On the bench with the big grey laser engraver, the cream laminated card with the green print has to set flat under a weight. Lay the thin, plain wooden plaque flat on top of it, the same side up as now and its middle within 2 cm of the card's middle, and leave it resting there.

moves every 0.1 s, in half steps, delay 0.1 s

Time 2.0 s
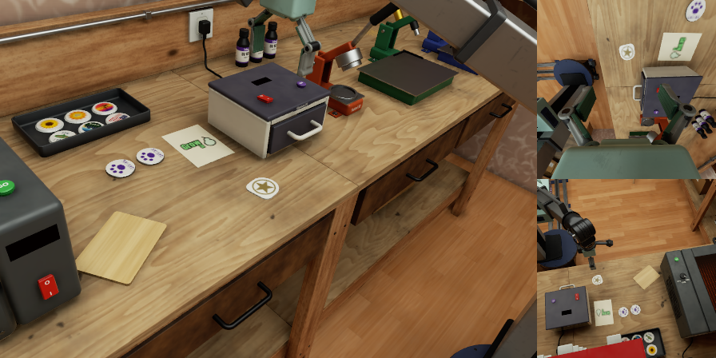C538 R510574423500600500428500570096e532527417

hold
R487502490500504500500
R467502476500512500500
R439508458500520500500
R415514443500528500494
R398524431500534500500
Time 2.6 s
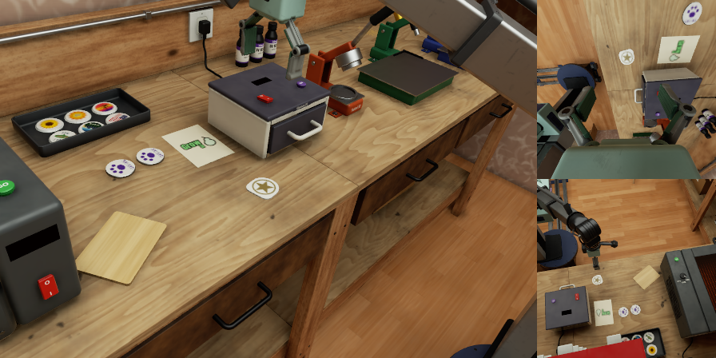C538 R504574419500600500433500574096e528527415

R390534424500538500485
R388546423500542500500
R392556425500542500491
R395566428499542502500
R400576432499542502492
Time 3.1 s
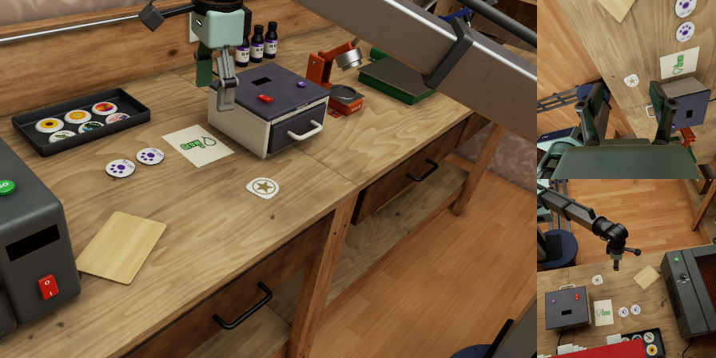C538 R481584403500600500458500591072e504535400

R406584434499542502500
R410592438500544500496
R416600441500544500500
R421606445500546500500
R429614450499546502500
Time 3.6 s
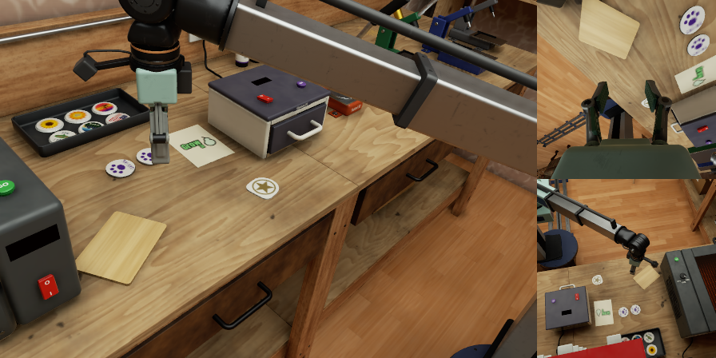C538 R464600392501600500484500599060e490547391

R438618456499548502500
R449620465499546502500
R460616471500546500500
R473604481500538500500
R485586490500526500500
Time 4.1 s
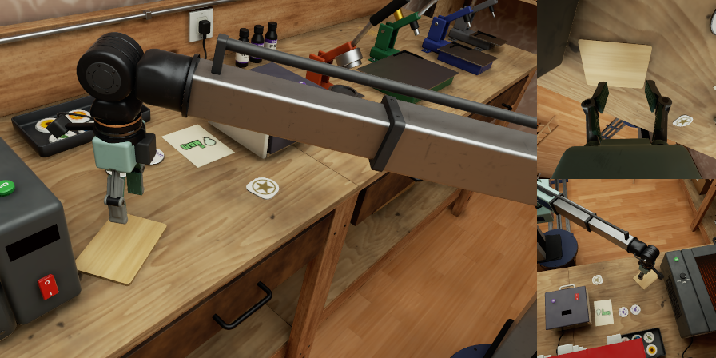C538 R453623384500600500516500599060e479567383

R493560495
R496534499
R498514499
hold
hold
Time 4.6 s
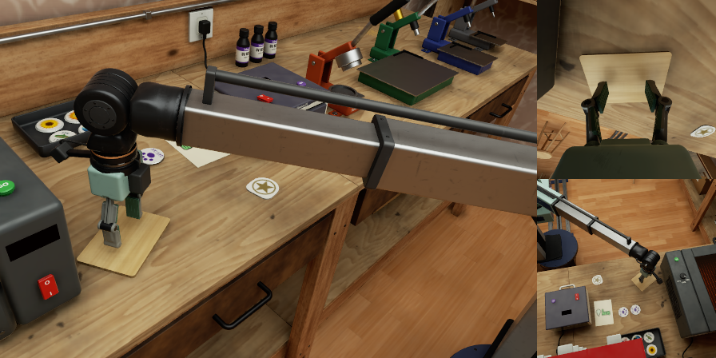C538 R452633383500600500524500597060e477578382

hold
R501500503
R504500517
R508500533
R513502553
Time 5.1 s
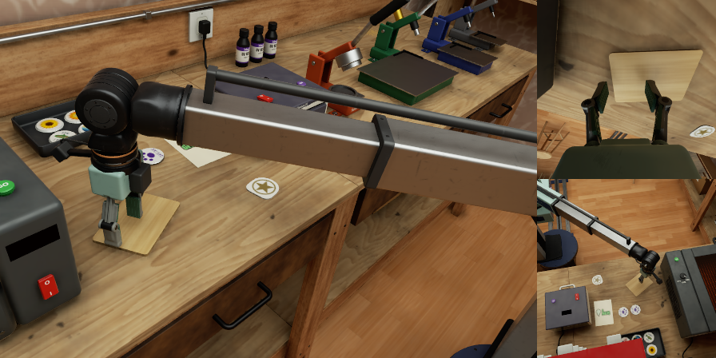C538 R452633384500600500524500597060e477578382

R514502562
R514504557
R512506550
hold
R504504517
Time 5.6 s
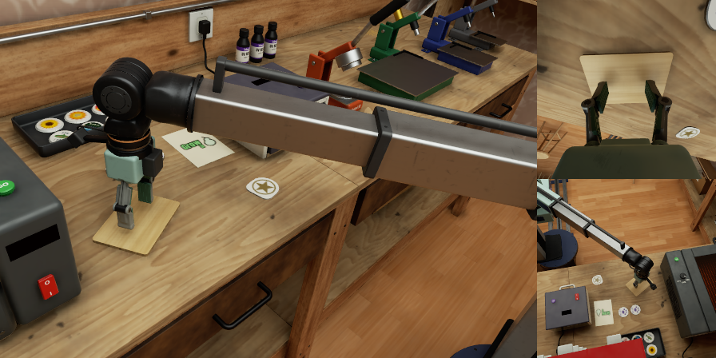C538 R455634395500600500524500597060e479579392

hold
hold
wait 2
R500502500
R500506500
R500512500
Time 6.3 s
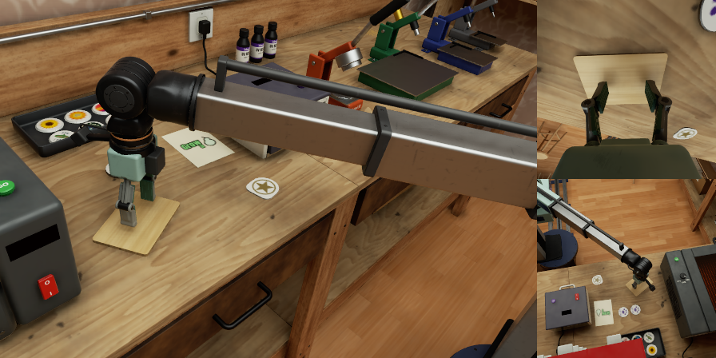C538 R455634396500600500524500597060e480579394

R500514500
R500516500
R500516500
R500516500
R500516500
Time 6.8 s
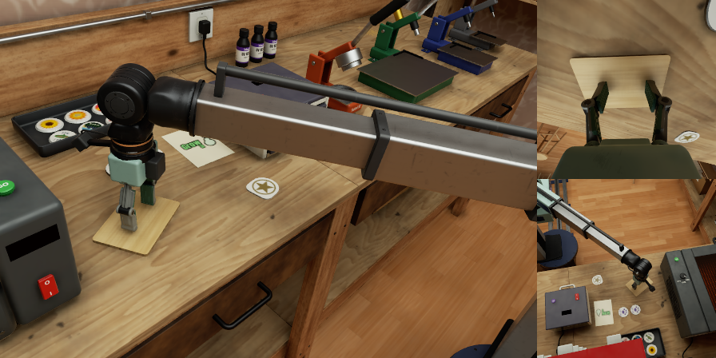C538 R455637396500600500524500597060e480581394

R500516500
R500500500
hold
hold
hold
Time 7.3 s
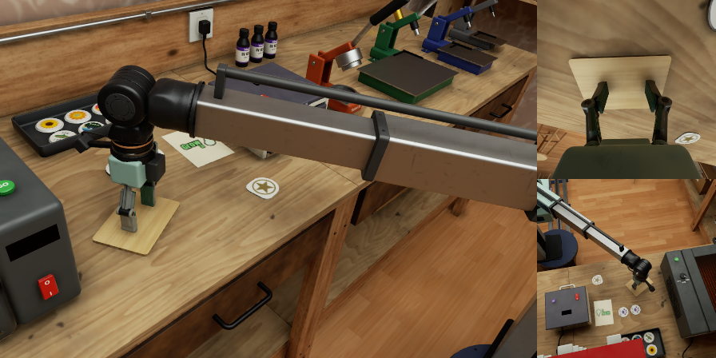C538 R455638396500600500524500597060e480582394

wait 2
R503502499
R505504498500496500500
R516504493500490500500
R526504489500480500500
R542504482500468500500
R555504477500458500500
R565504472500452500500
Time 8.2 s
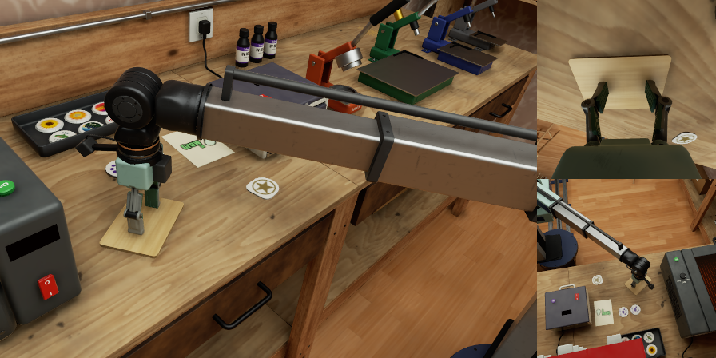C538 R458638395500600500516500599060e483582392

R570504470500448500500
R570504470500446500500
R571504468500446500500
R573504469500446500500
R573504469500446500500
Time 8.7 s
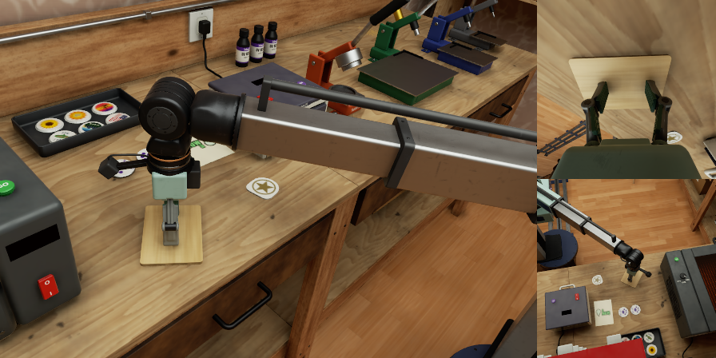C538 R471638389500600500482500598060e496582388

R572504471500446500500
R572504471501446498500
R570504470501448498500
R566504470500450500500
R555504477500458500500
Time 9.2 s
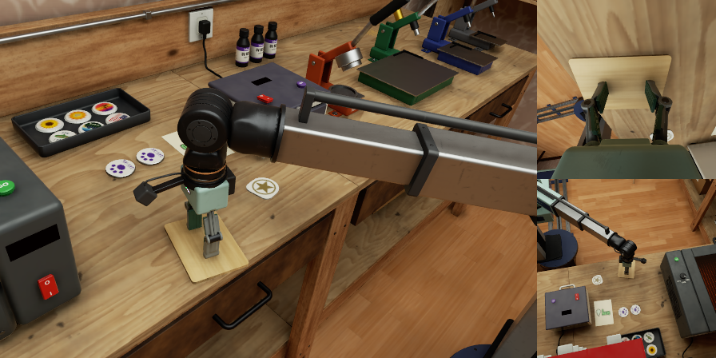C538 R485638384500600500448500585060e510582382

R542504482500468500500
R526504489500480500500
hold
hold
hold
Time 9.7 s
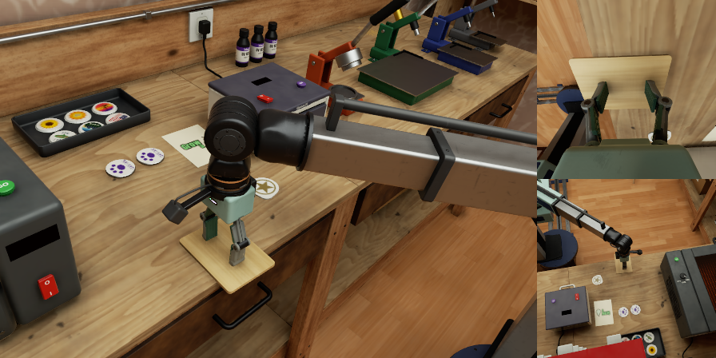C538 R493638380500600500431500573060e518583379

hold
R503492497507500505500
R506480496515502510500
R509466488526504517500
R513458484533504524500
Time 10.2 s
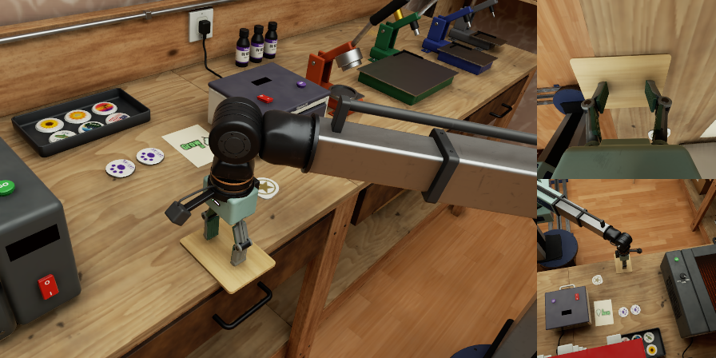C538 R494636380497600504432495573060e520582378

R516458476539506526500
R519460473542506530497
R522464468544508530500
R523470464543508532492
R527478459543508532500
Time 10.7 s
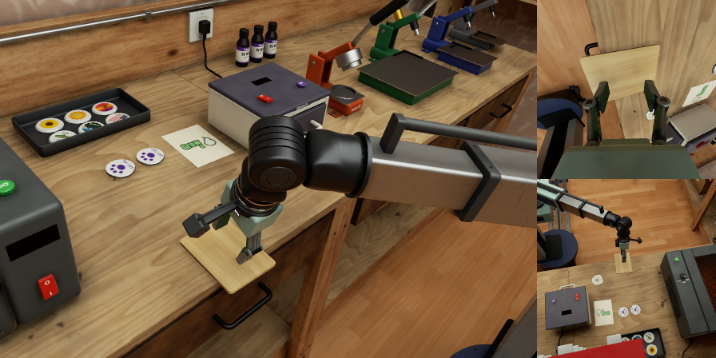C538 R497628375479593531439463570054e533578362

R529484455544506530492
R529492454544506530500
R529500454544506530493
R528510457544508530500
R525516458544508530496
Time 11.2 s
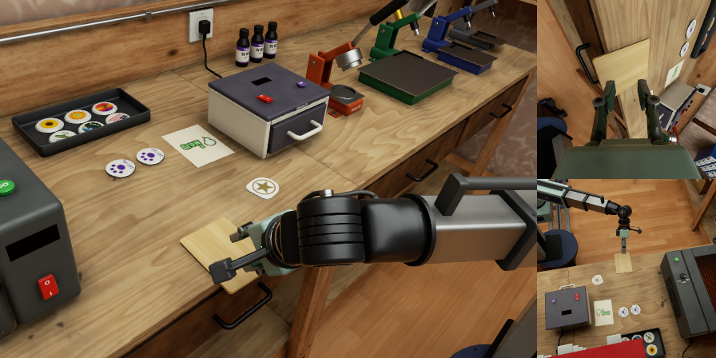C538 R503626366463573557454432557036e547585341

R522522461542508530500
R518524466542506530500
R514528471542506530500
R512530475544506530500
R508534480544506530500
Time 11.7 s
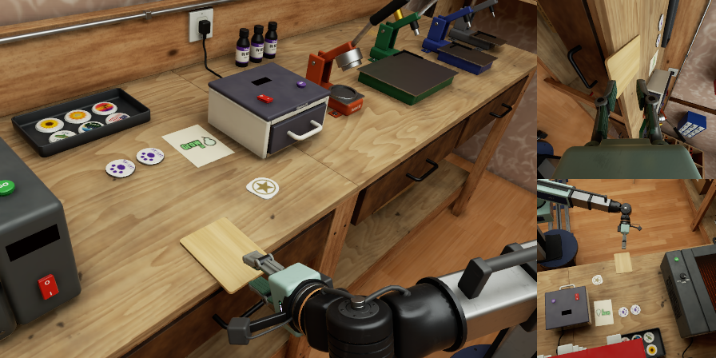C538 R507631359454544577473410535032e556602326

R507534483544508530500
R504536489542508530500
R501536492538506528500
R500534496532504523500
R496532499523504518500
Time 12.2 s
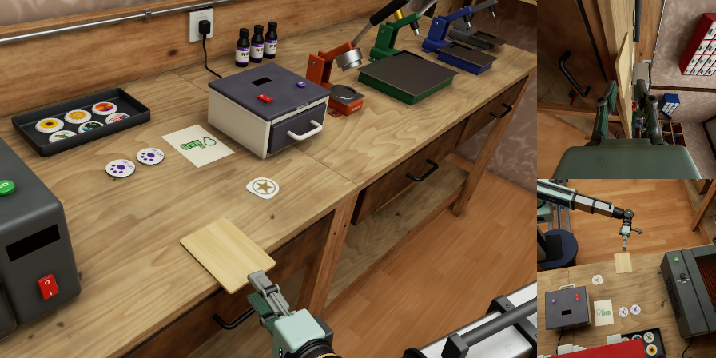C538 R508637357452510587494401508032e558624317

R497522501515502510500
R497512501
hold
hold
hold
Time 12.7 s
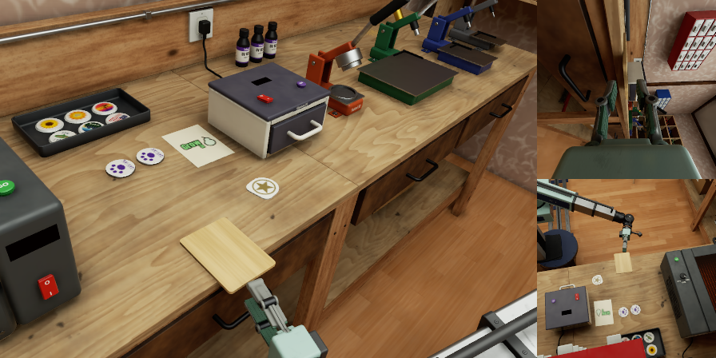C538 R508641357453500588500400500032e557634316

R487500516
R473500530
R465500540
R466500538
R476500527
hold
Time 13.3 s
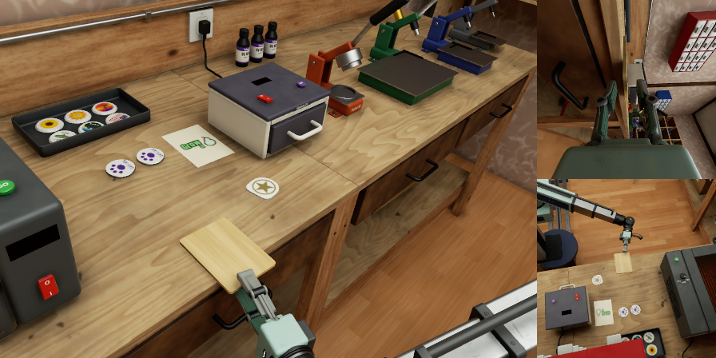C538 R503641362453500588500400500032e553634320

hold
R497500501500500500468
hold
hold
hold
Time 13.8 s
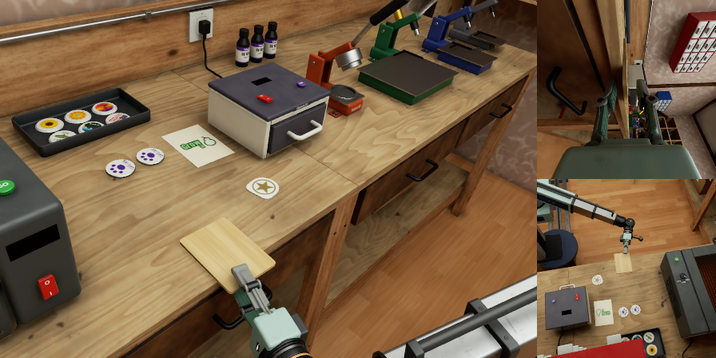C538 R502641363453500588500400500032e551634322

hold
hold
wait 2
R500480504
R497458514
R488436540
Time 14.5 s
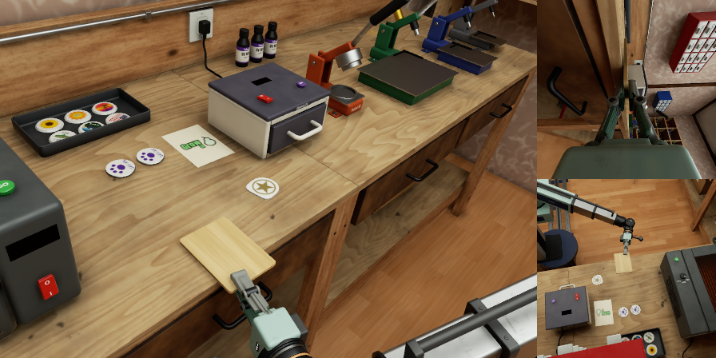C538 R502640363453500588500400500005e551634322

R479428569498500499500
R471434600497500497500
R467446620493500495500
R465460632492500493500
R466472639490500492500
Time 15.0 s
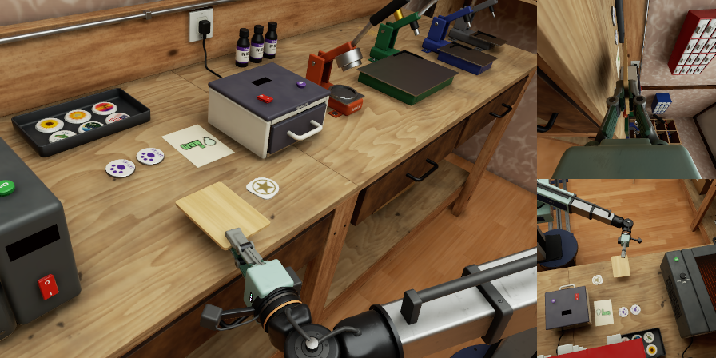C538 R497628377453503588498400502005e548622334

R467480642489500489500
R468486645487500489500
R468490645487500489500
R468496645487500489500
R468502645487500489500
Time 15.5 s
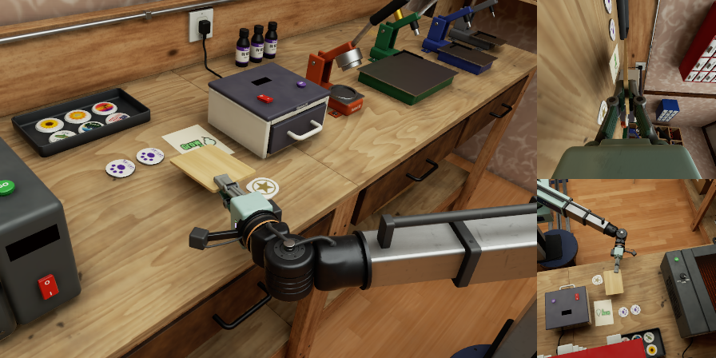C538 R490624405454513588491401510005e541613358

R466506644489500489500
R464512639490500492500
R464518628492500493500
R467524605
R471526579
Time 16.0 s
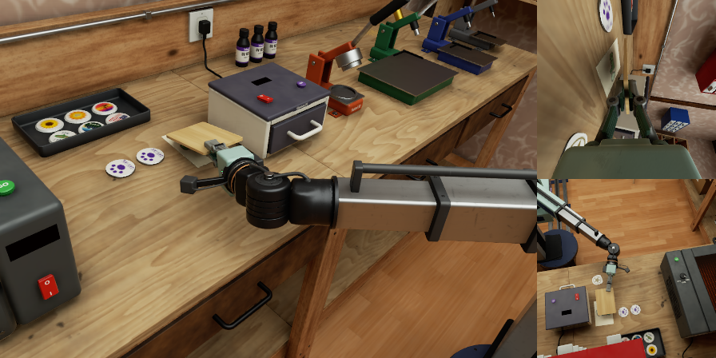C538 R483625433455523586484403517005e533610383

R479520548
R489512523
hold
hold
hold
